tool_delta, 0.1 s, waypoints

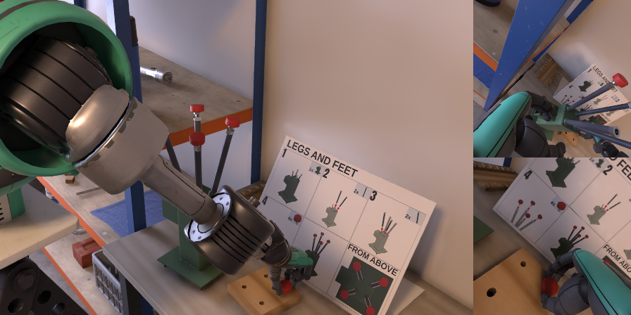R 119 850 957, 1 100 0, 64 -1 77, 24, tips 15 27 124, 24 66 125, 6 66 125, -10 40 64, -21 39 57. L -225 597 1104, 79 33 -53, -30 -54 -79, 44, tips 14 -17 124, 24 -76 125, 6 -76 125, -10 -40 66, -22 -39 59. Base. Camera 897, 1 48 88, 100 -1 0

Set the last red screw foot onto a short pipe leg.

R500500495500500500486t502520494i498490497m500489496r500500497l500500498 L501500500501500500499t500500500r500501499l500500500 B500499500
